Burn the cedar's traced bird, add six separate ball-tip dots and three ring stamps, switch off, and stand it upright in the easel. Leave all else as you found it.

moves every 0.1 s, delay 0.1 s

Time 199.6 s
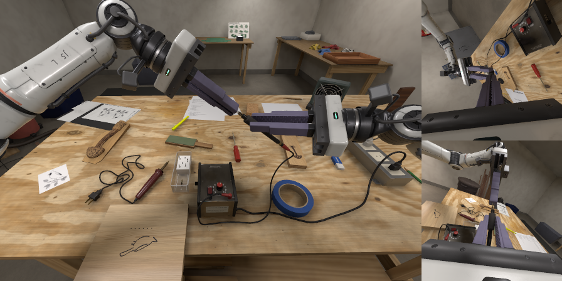C539 R525558337409520537530471591018e627565252 L514550337580560493448575541003e409541297 E500539

L507505500
L510507499
L512509498
L512509498
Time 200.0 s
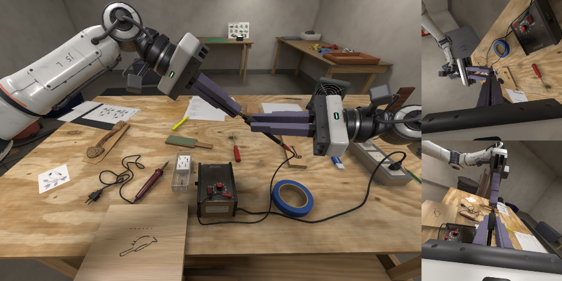C539 R526558337409521537530471591018e627565252 L517552337580560493448575541003e410542298 E500539

L512509498
L511508497
L509506497
L503501497
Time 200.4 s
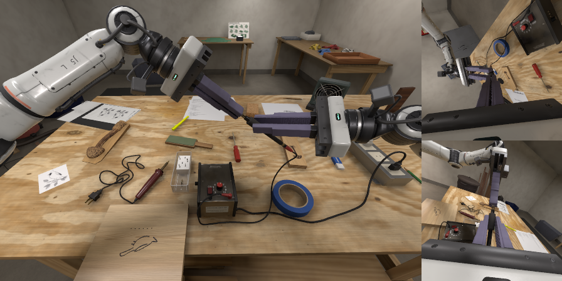C539 R527559337410522537531471591018e627564251 L518553338580560494448575541003e410542298 E500539

L496497498
L494496499
L495497500
L497498500
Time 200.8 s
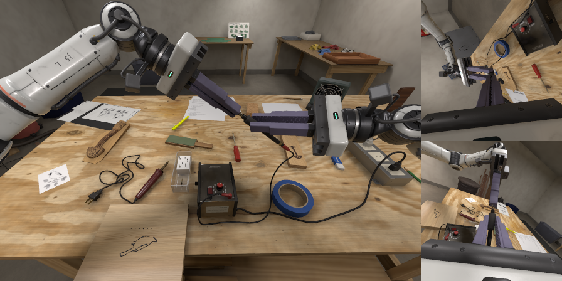C539 R524558337409520536530471591018e627565252 L515551337580559493448575541003e409542298 E500539

hold
L499499501
hold
L499499501500500500512
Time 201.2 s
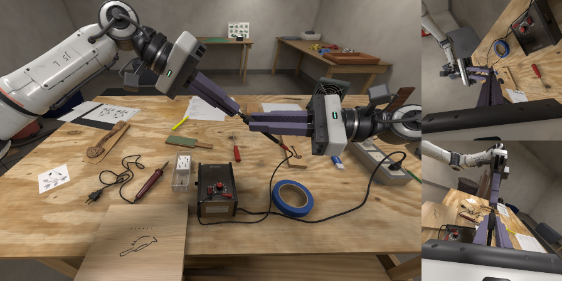C539 R524557337409519536530471591018e626565252 L515551337580559493448575541003e409542298 E500539

hold
hold
hold
hold
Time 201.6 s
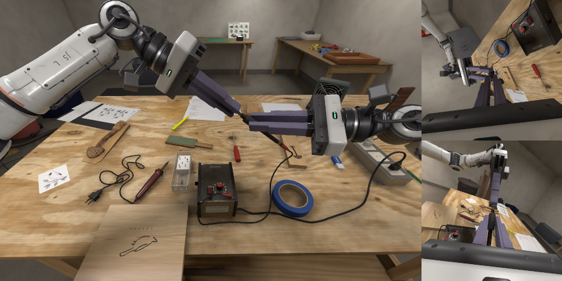C539 R524557337409519536530471591018e626565252 L515551337580559493448575541015e409542298 E500539

L500500500
hold
hold
L499499500
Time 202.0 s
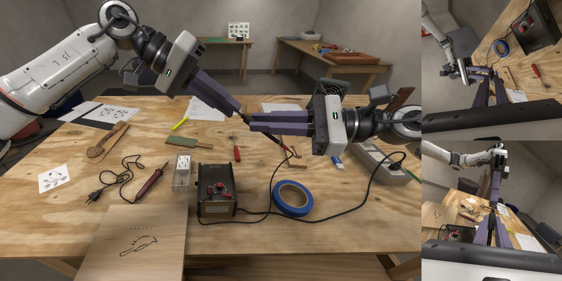C539 R525557337409519536530471591018e626565252 L515551337580559493448575541015e409542298 E500539

L491494500500500501500
L483489499501498503500
L482491495502495508500
L485498491503491513500
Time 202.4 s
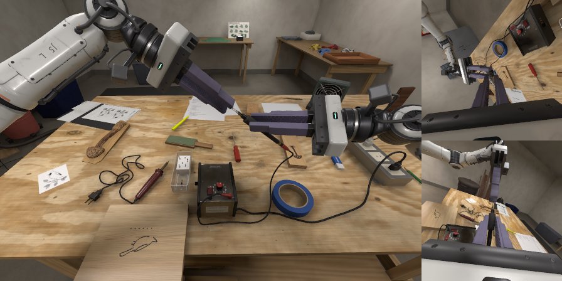C539 R525557337409519536530471591018e627565252 L508547336575566498440569540015e406538296 E500539

L489508488504488518500
L492517486505486521500
L493525485506484522500e504470497
L493531485506484522500e509472499
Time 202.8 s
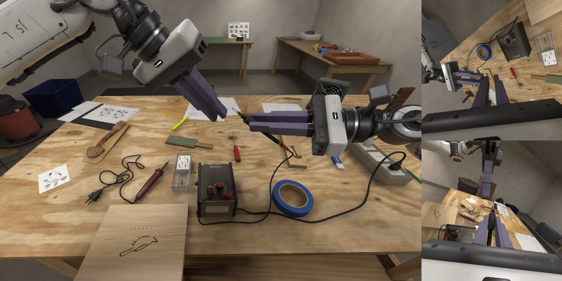C539 R524558337409519536530471591018e626565252 L505554331553583517417547530015e404526294 E500539

L493538484507484522500
L493543484507484521500
L493545485507485519500
L493544487507486517500
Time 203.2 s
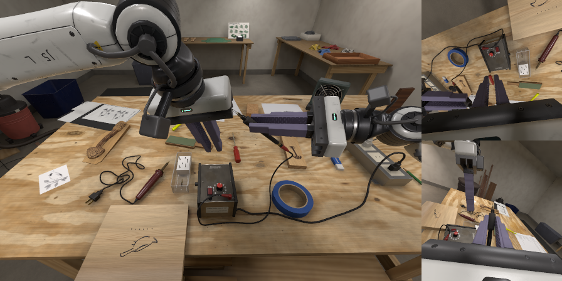C539 R524558337409519536530471591018e626566252 L501575323515591538401512510015e414519296 E500539

L494537489506489513500
L496528492504492509500
L498516495502496505500
L499505498
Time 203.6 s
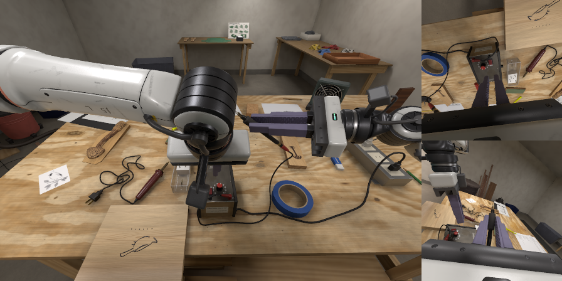C539 R524558337409519536530471591018e626566252 L500585321500590544400500500015e425518299 E500539

hold
hold
L501508500499500500485
L501517500
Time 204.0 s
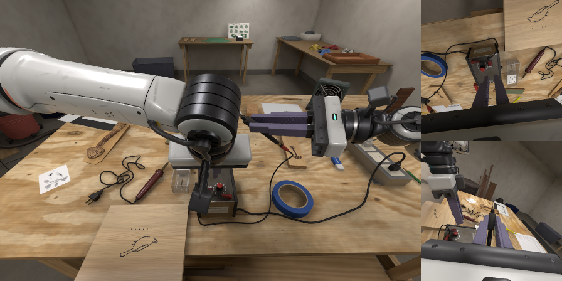C539 R524558337409519536530471591018e627566252 L500587321500590543400500500015e425519299 E500539

L500523500
L500525499
L500520499
L500512500
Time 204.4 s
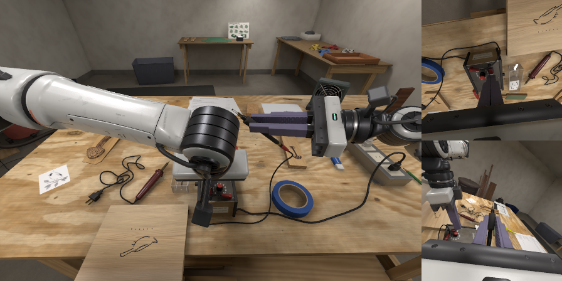C539 R525558337409519536530471591018e627566252 L500597320500590543400500500000e426524300 E500539

L500507500
R499501500499500500500 L500509500
R494504498492499501500 L500510500
R487506495484498501500 L499506499
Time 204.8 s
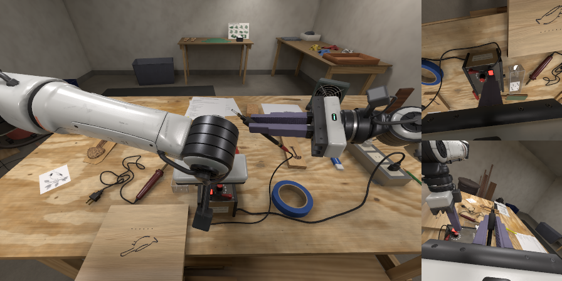C539 R523559336408521534529479593018e626565253 L500597321500590544400500500000e426525301 E500539

R482508493477499501500 L495493502
R479510490473499501500 L489477505
R477510488471499501500 L478466512
R476510488470500500500 L466466517
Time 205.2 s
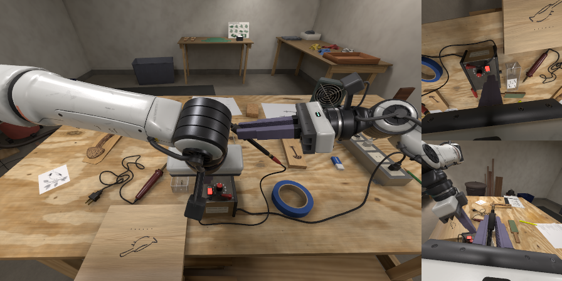C539 R514563332407530523528513595018e623563261 L494589323500590543400500500000e420521298 E500539

R476511489469501498500 L459469521
R477511489469501497500 L456471523
R477510488470502497500 L454472524
R477510488470503496500 L454472524
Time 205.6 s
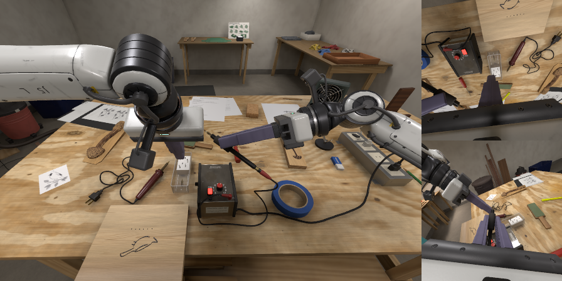C539 R504568327409540508530554578018e617561270 L476576334501590543400500501000e402518290 E500539

R478510488470503494500 L454472523e471495478
R478510488471504493500 L454472523
R478510489471505493500 L454472524
R478510489471505492500 L455472524
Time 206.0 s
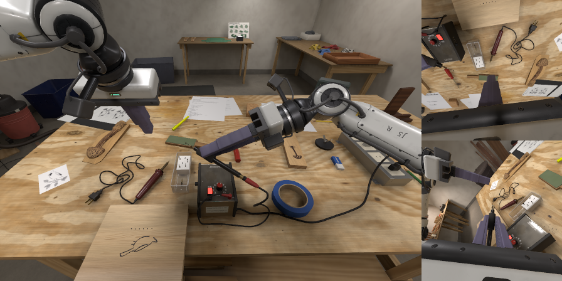C539 R494572322413548493540580545018e609558280 L456563344501590543400500501000e390517282 E500539

R478510488472505490500 L456474523
R478510488472506489500 L459475521
R478510488473507488500 L466479517
R478510489473507487500 L475485513
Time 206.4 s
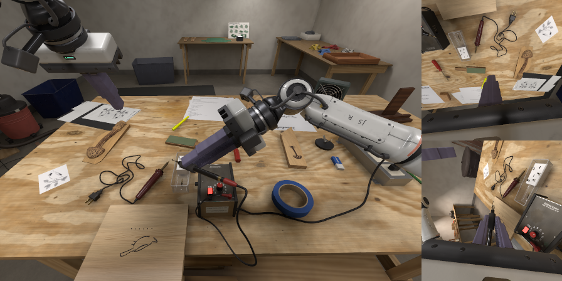C539 R484576317419555478555583505018e598553289 L438552354501590543400500501000e386517277 E500539

R478510489474508486500e473485516 L487492507
R478510489475508485500 L496498503
R479509489476508484500
R479509488476509484500
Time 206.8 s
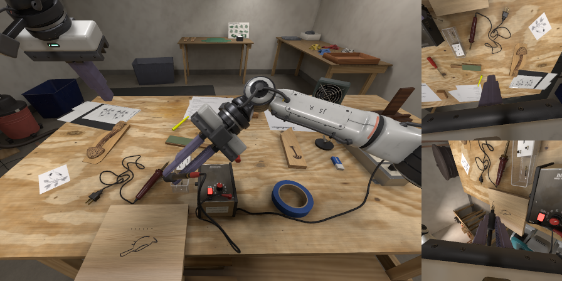C539 R474581312429560464570563468018e585548296 L435550356500590543400500500000e385517277 E500539

R479509489477509483500
R479510489478509482500
R479510489479509481500
R480511489481509481500
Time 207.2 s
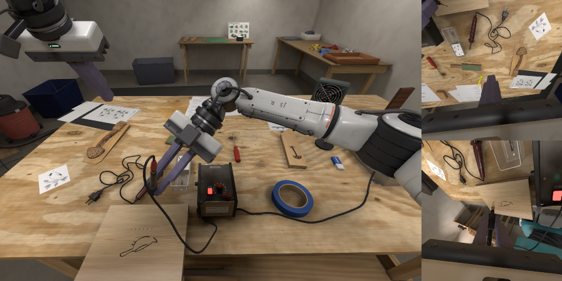C539 R465585307440563451576527441018e569544300 L435550356500590543400500500000e385517277 E500539

R484516491485508483500
R488521494489506487500
R493524497493503493500
R497523499497501498500
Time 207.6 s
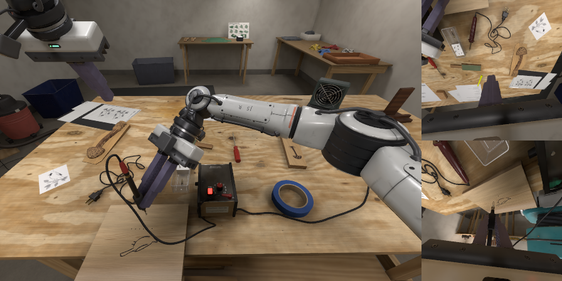C539 R459595305448564444573500432018e557546301 L435550356500590543400500500000e385517277 E500539

R499514499
R500505500
hold
hold
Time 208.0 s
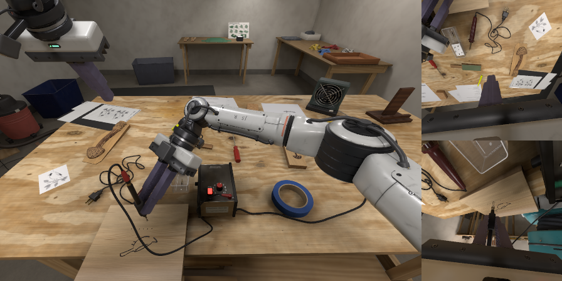C539 R459598305448564444573500432018e556548301 L435550356500590543400500500000e385517277 E500539

hold
hold
hold
hold
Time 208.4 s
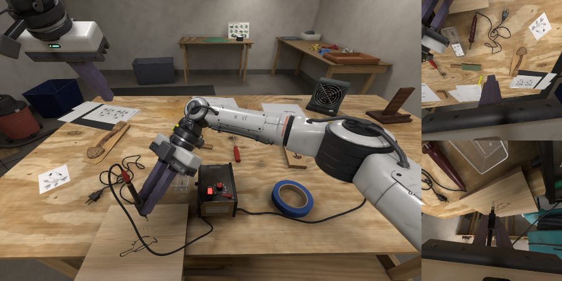C539 R459598305448564444573500432018e556548301 L435550356500590543400500500000e385517277 E500539

hold
hold
hold
hold
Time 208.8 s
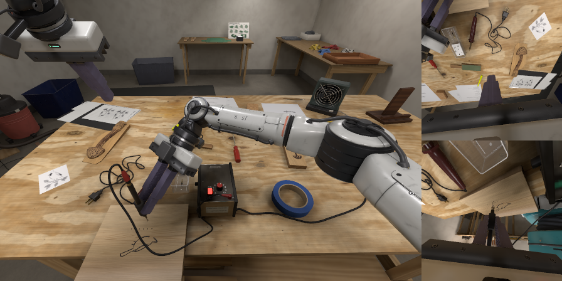C539 R459598305448564444573500432018e556548301 L435550356500590543400500500000e385517277 E500539

hold
hold
hold
hold
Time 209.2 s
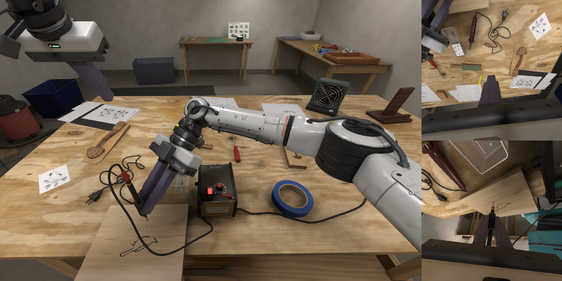C539 R459598305448564444573500432018e556548301 L435550356500590543400500500000e385517277 E500539

hold
hold
hold
hold
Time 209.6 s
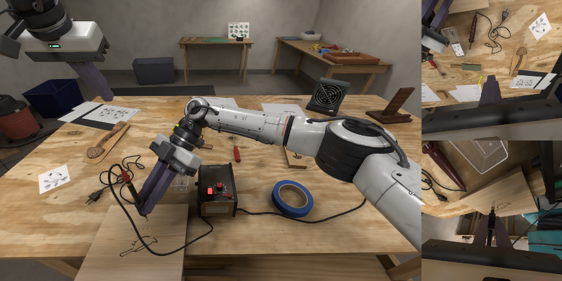C539 R459598305448564444573500432018e556548301 L435550356500590543400500500000e385517277 E500539

hold
hold
hold
hold
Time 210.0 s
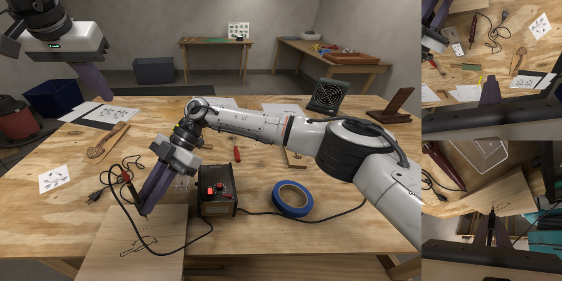C539 R459598305448564444573500432018e556548301 L435550356500590543400500500000e385517277 E500539

hold
hold
hold
hold
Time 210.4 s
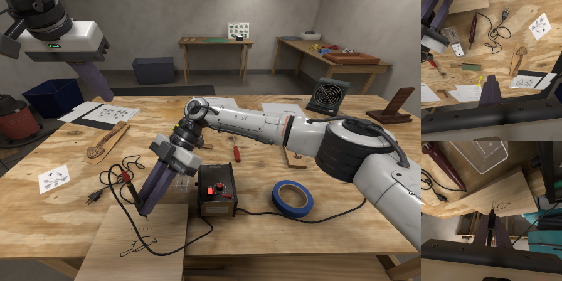C539 R459598305448564444573500432018e556548301 L435550356500590543400500500000e385517277 E500539

hold
hold
hold
hold
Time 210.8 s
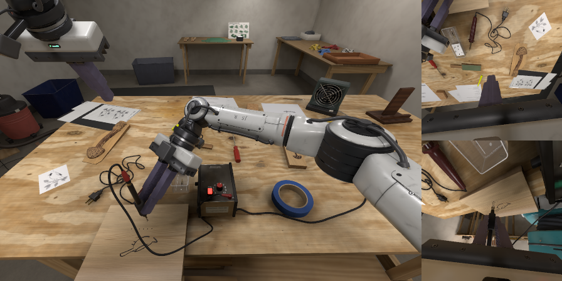C539 R459598305448564444573500432018e556548301 L435550356500590543400500500000e385517277 E500539

hold
hold
hold
hold
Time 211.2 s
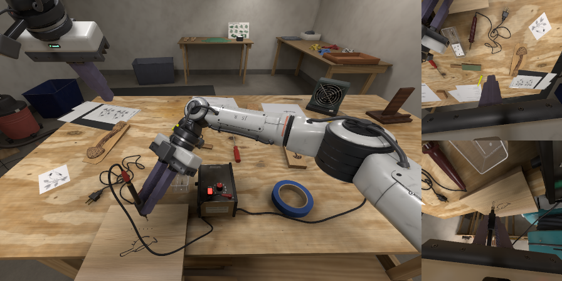C539 R459598305448564444573500432018e556548301 L435550356500590543400500500000e385517277 E500539

hold
hold
hold
hold
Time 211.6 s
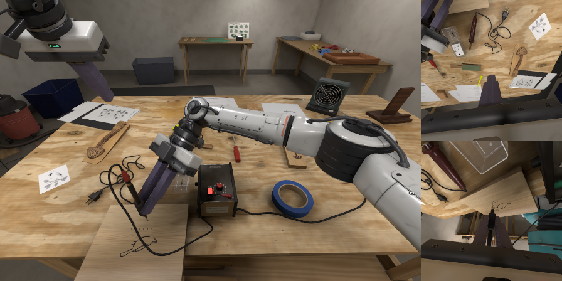C539 R459598305448564444573500432018e556548301 L435550356500590543400500500000e385517277 E500539

hold
hold
hold
hold
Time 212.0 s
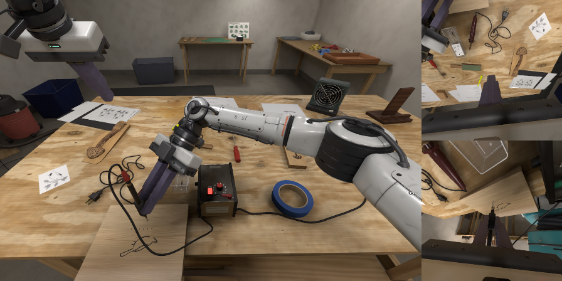C539 R459598305448564444573500432018e556548301 L435550356500590543400500500000e385517277 E500539

hold
hold
hold
hold
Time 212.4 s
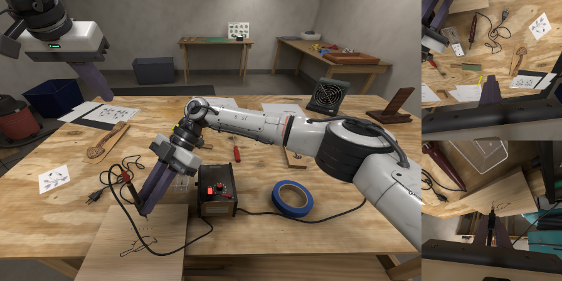C539 R459598305448564444573500432018e556548301 L435550356500590543400500500000e385517277 E500539

hold
hold
hold
hold
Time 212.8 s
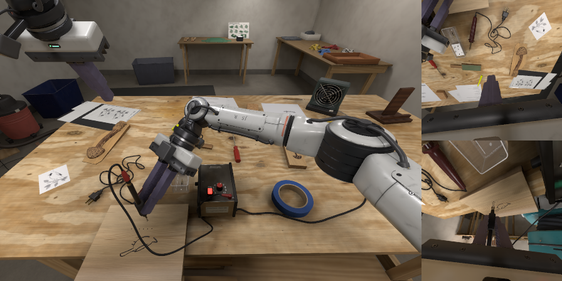C539 R459598305448564444573500432018e556548301 L435550356500590543400500500000e385517277 E500539

hold
hold
hold
hold
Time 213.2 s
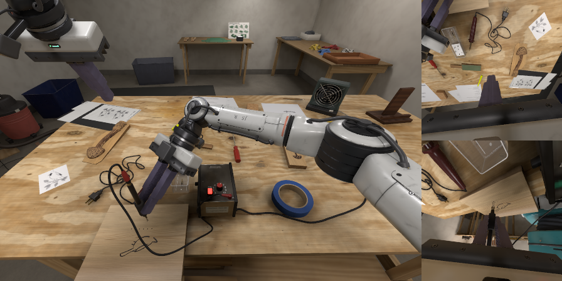C539 R459598305448564444573500432018e556548301 L435550356500590543400500500000e385517277 E500539

hold
hold
hold
hold
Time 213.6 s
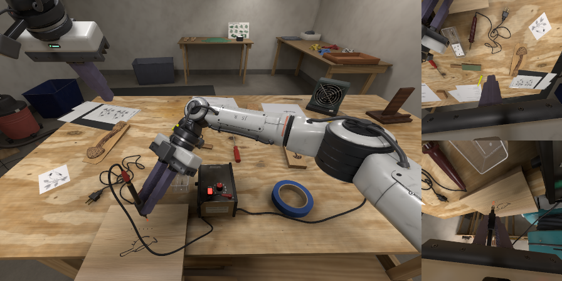C539 R459598305448564444573500432018e556548301 L435550356500590543400500500000e385517277 E500539

hold
hold
hold
hold
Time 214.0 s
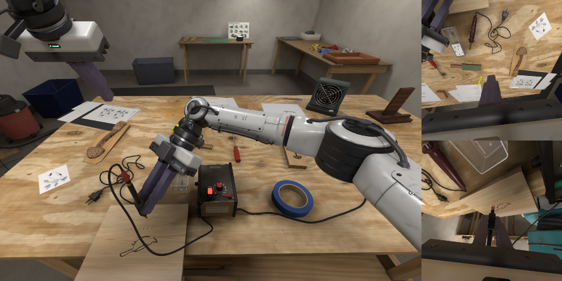C539 R459598305448564444573500432018e556548301 L435550356500590543400500500000e385517277 E500539

hold
hold
hold
hold
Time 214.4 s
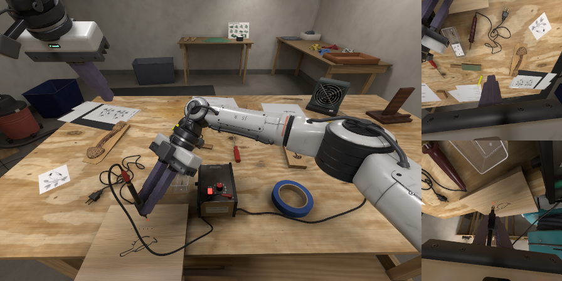C539 R459598305448564444573500432018e556548301 L435550356500590543400500500000e385517277 E500539

hold
hold
hold
hold
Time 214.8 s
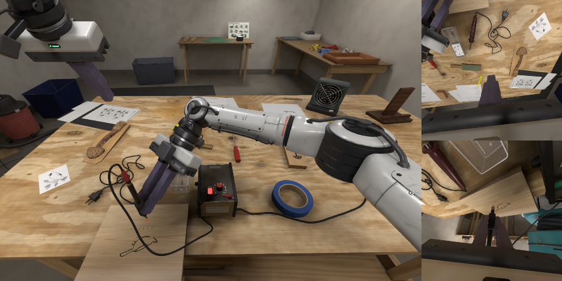C539 R459598305448564444573500432018e556548301 L435550356500590543400500500000e385517277 E500539

hold
hold
R501503500
R502505500
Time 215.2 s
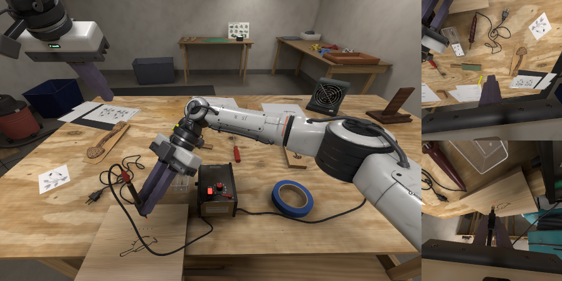C539 R459598305448564444573500432018e556548301 L435550356500590543400500500000e385517277 E500539

R502507500
R501507500
R500505500
R500503500500500499500
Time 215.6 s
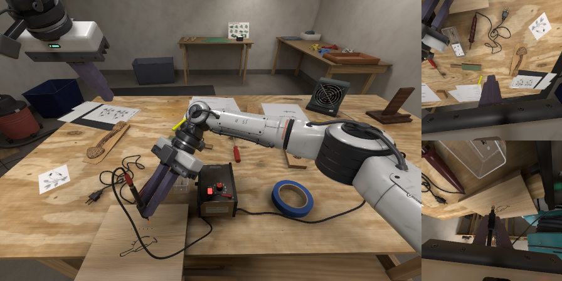C539 R459600305447564444573500432018e557550301 L435550356500590543400500500000e385517277 E500539

hold
hold
hold
hold
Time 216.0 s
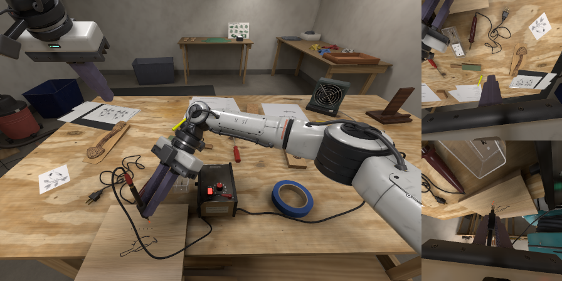C539 R459600305447564444573500432018e556550301 L435550356500590543400500500000e385517277 E500539

hold
hold
hold
hold
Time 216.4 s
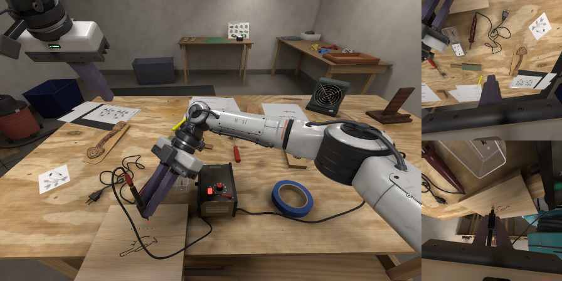C539 R459600305447564444573500432018e556550301 L435550356500590543400500500000e385517277 E500539

R500500500
R499497500
R493496500
R487497500
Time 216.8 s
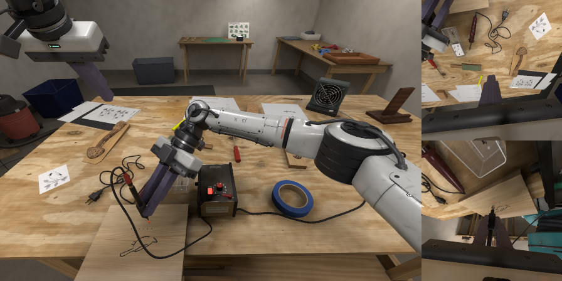C539 R457599305448564444573500432018e555549301 L435550356500590543400500500000e385517277 E500539

R490503500
R496506500
R500505500
hold
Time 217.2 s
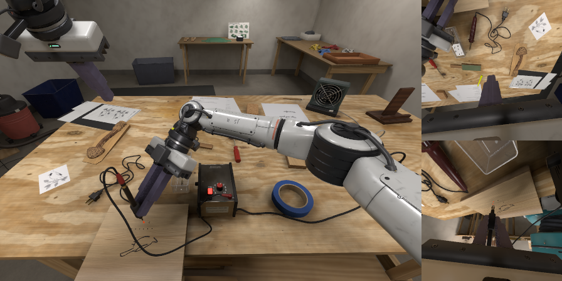C539 R455600305448564444573500432018e552550300 L435550356500590543400500500000e385517277 E500539

hold
hold
hold
hold
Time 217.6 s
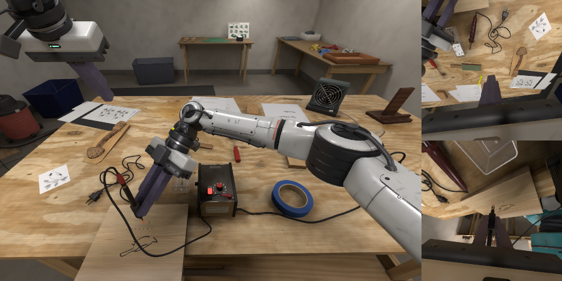C539 R456600305448564444573500432018e552550300 L435550356500590543400500500000e385517277 E500539

hold
hold
hold
R500502500
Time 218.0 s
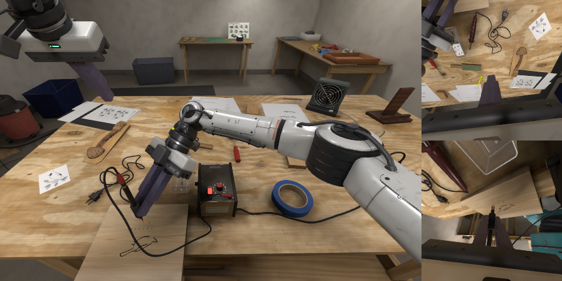C539 R456600305448564444573500432018e552550300 L435550356500590543400500500000e385517277 E500539

R500500500
R499497500
R493496500
R487498499
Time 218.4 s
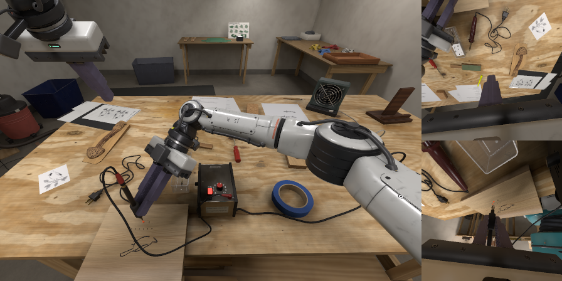C539 R454599305448564444573500432018e551549300 L435550356500590543400500500000e385517277 E500539

R490503499
R496506500
R500504501
L500500500
